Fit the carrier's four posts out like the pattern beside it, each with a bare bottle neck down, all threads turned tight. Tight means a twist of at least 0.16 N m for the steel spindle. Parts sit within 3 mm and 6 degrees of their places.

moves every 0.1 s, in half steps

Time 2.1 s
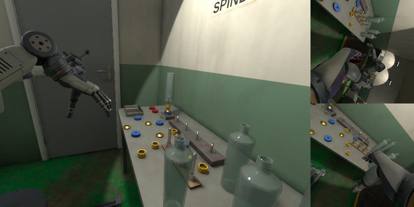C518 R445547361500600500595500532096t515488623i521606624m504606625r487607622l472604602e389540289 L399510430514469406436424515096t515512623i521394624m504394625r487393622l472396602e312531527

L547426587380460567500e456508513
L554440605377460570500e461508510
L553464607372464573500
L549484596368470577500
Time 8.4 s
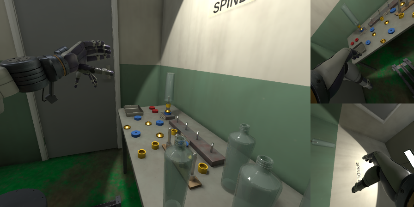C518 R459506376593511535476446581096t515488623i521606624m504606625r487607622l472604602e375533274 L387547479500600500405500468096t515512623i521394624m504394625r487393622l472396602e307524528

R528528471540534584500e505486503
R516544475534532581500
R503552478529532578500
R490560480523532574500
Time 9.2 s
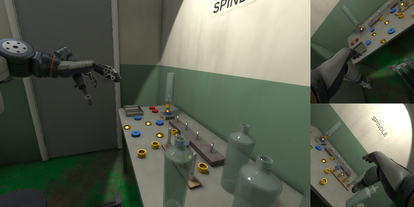C518 R454530367557581516565445553096t515488623i521606624m504606625r487607622l472604602e377529275 L387547479500600500405500468096t515512623i521394624m504394625r487393622l472396602e307523528

R446558483503524556500e503490505
R444552482499522553500e503490505
R442548484496520548500e505492505
R444540484495516544500e504492503
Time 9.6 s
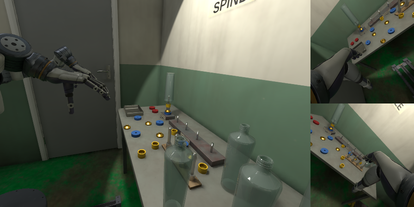C518 R443540363529595509586470542096t515488623i521606624m504606625r487607622l472604602e377528275 L387547479500600500405500468096t515512623i521394624m504394625r487393622l472396602e307524528

R446534485494516538500e502488502
R450528484493514533500e503488505
R454524484492512529500
R462518486493508523500
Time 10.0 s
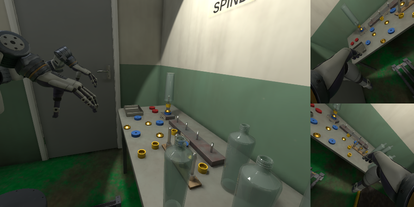C518 R433545360509600503593491535096t515488623i521606624m504606625r487607622l472604602e377526276 L387547479500600500405500468096t515512623i521394624m504394625r487393622l472396602e307524528

R469514490494508519500
R477510491495506513500
R485506495496504509500
R491504496
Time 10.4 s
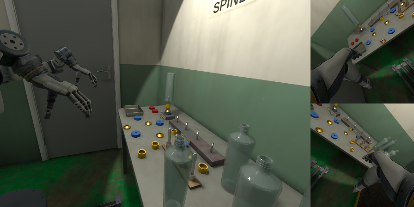C518 R429547359501600501595499532096t515488623i521606624m504606625r487607622l472604602e378526276 L387547479500600500405500468096t515512623i521394624m504394625r487393622l472396602e307524528

hold
hold
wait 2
R502494500 L500496500
R502486500e502484502 L500486500e500486500
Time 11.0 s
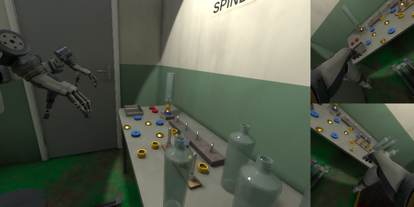C518 R428547358500600500595500532096t515488623i521606624m504606625r487607622l472604602e378526276 L387547479500600500405500468096t515512623i521394624m504394625r487393622l472396602e307524528

R500472500e502470500 L500472500e500472500
R500460500e500456500 L500458500e500456500
R498450500e500448500 L500450500e500448500
R500440500e502442502 L500440500e500442500
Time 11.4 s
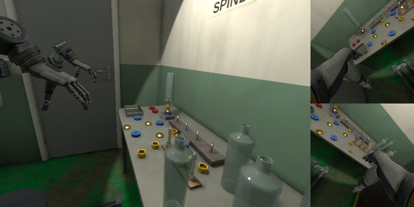C518 R428539358500600500595500532096t515488623i521606624m504606625r487607622l472604602e378519276 L387539479500600500405500468096t515512623i521394624m504394625r487393622l472396602e307517528

R500432500e504440503 L500432500e502440498
R500434500e504442503 L500434500e502442498
R500440500e502444502 L500442500e500444500
R500450500e500448500 L500450500e500448500
